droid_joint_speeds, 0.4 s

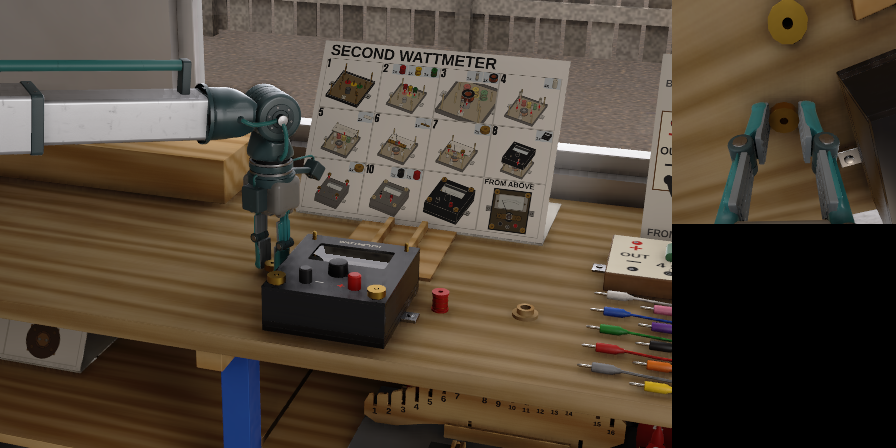R joints -39 84 204 204 0 -85 -25, 719 544 23, 0 -1 -100, 90 -43 0, 24. Torso joints 607. Base. Camera 1167 -916 702, -22 90 -38, 97 24 1

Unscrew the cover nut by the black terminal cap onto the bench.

[0.00, -0.01, 0.000, 0.000, 0.00, 0.01, 0.03, 0.60, 0.000, 0.000, 0.000, 0.000]
